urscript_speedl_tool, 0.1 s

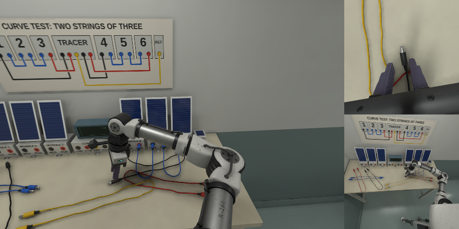R -231 505 412, -23 96 -13, -47 0 88, 29. Base. Head 0 30. Camera 569, 0 50 87, 100 0 0

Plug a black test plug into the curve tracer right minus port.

speedl(in_tool([-0.012, 0.017, 0.090, -0.01, 0.01, 0.06]), a=5)
rq_move(188)
set_base([0.000, 0.000, 0.00])
set_head([0.00, 0.00])
